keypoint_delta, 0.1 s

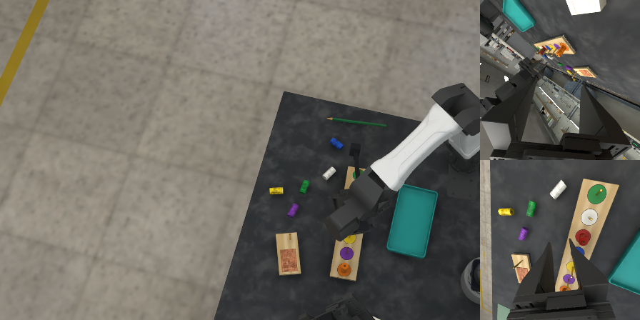R 120 1723 692, -21 95 22, 96 17 21, 30. L 114 1682 416, -1 50 86, -85 45 -28, 75. Camera 1801, -6 91 42, 100 7 0

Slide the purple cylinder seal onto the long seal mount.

R485500515504505477505507468 L500500500500500500500500500
